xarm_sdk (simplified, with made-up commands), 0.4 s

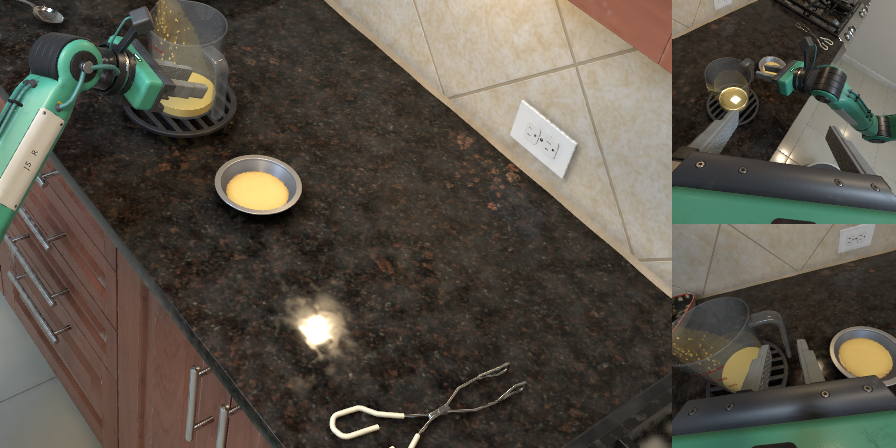R 731 -81 136, 90 -1 -44, -3 -100 -4, 33. L 576 130 317, 29 -74 -61, -90 -42 9, 110. Camera 92 -1051 1012, 51 50 -69, 79 -60 15
right.set_servo_cartesian([731.4, -80.7, 135.6, -175.2, -64.0, -6.0])
right.set_gripper_position(252)
left.set_servo_cartesian([576.2, 129.9, 316.7, 172.0, -52.2, -58.8])
left.set_gripper_position(850)

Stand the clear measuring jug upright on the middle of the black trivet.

right.set_servo_cartesian([660.5, -80.5, 169.5, -175.4, -63.9, -5.8])
right.set_gripper_position(839)
left.set_servo_cartesian([576.0, 129.8, 316.8, 172.1, -52.2, -58.9])
